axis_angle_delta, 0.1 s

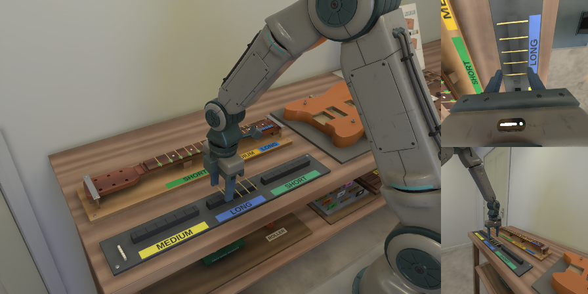R 495 97 40, 1 0 -100, -100 0 -1, 54. Base. Camera -46 468 650, 67 -45 -59, -54 -84 3

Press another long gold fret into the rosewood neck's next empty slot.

position: 2.2 -3.0 2.1; rotation: 0.33 0.26 -0.91 0.1; gripper: 4.4
base: 0.0 0.0 0.0
